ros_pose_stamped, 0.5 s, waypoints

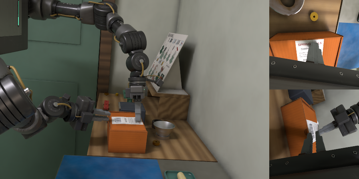R 503 -41 933, 80 56 -21, 23 4 97, 10. L 621 -15 928, 11 -23 -97, -9 -97 23, 0. Base. Camera 589 -963 1259, 1 97 -23, 100 1 9
right_pose: {position: {x: 0.5027, y: -0.0412, z: 0.9333}, orientation: {x: 0.393, y: 0.671, z: 0.571, w: 0.262}}
right_gripper: {position: 0.0101}
left_pose: {position: {x: 0.6210, y: -0.0150, z: 0.9277}, orientation: {x: 0.991, y: -0.038, z: 0.060, w: 0.116}}
left_gripper: {position: 0.0000}
base: {forward: 0.0000, left: 0.0000, turn_left: 0.000}

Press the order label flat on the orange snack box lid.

right_pose: {position: {x: 0.4722, y: -0.1081, z: 0.9573}, orientation: {x: 0.392, y: 0.670, z: 0.573, w: 0.264}}
right_gripper: {position: 0.0504}
left_pose: {position: {x: 0.6211, y: -0.0151, z: 0.9242}, orientation: {x: 0.991, y: -0.038, z: 0.060, w: 0.116}}
base: {forward: 0.0001, left: 0.0000, turn_left: 0.000}
